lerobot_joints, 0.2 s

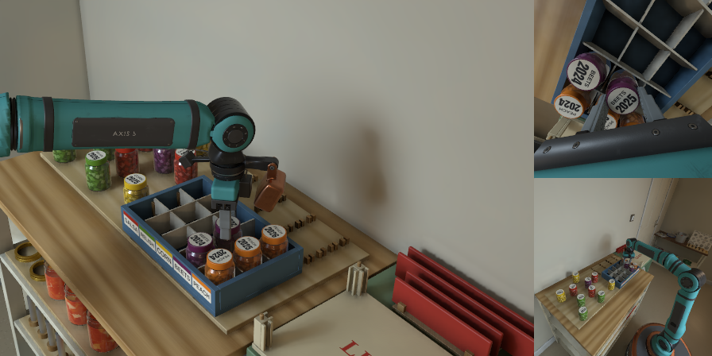R joints 1 8 91 0 81 26, 740 -15 117, 0 0 -100, 46 89 0, 49. Camera 371 -1114 946, 32 79 -53, 93 -36 3
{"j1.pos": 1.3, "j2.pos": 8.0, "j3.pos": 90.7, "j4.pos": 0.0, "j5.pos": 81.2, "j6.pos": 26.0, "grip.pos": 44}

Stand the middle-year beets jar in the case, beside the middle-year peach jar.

{"j1.pos": 1.3, "j2.pos": 8.1, "j3.pos": 92.0, "j4.pos": 0.0, "j5.pos": 79.9, "j6.pos": 25.9, "grip.pos": 61}
